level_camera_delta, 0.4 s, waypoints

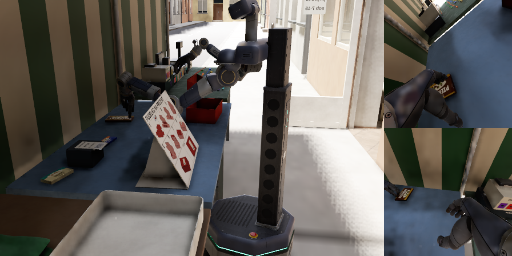R -73 371 2309, -18 85 -50, -94 0 34, 63, tips 15 8 124, 21 85 125, 4 85 125, -13 86 122, -28 88 109. L -347 536 1905, -5 100 0, 6 0 -100, 96, tips 15 12 123, 21 -106 124, 4 -107 125, -13 -107 121, -28 -104 102. Base. Camera 1398, 0 31 95, 100 1 0

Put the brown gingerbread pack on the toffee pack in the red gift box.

R500500499499500500499t500500500i500501499m500500500r500499500l500500500 L500500499t500500500i500500500m500500500r500500500l499499500 B559539458
